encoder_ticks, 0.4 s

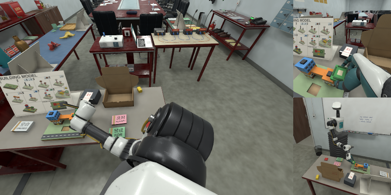R joints 17 -1 87 -21 -56 77, 596 -260 127, 53 30 -79, 50 -87 0, 32, tips 15 15 124, 15 78 125, 7 45 63, -10 43 56, -22 41 51. Torso joints 426. Base. Head -65 48. Camera 26 -73 729, 28 -60 -74, -90 -43 0
2238,2036,3037,1809,1408,2923,32,15,15,124,15,78,125,7,45,63,-10,43,56,-22,41,51,426,0,0,2048,1314,2594

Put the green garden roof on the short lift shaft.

2279,2017,2972,1783,1429,2937,16,17,39,119,18,54,120,7,45,63,-10,43,56,-21,41,52,426,0,0,2048,1315,2594
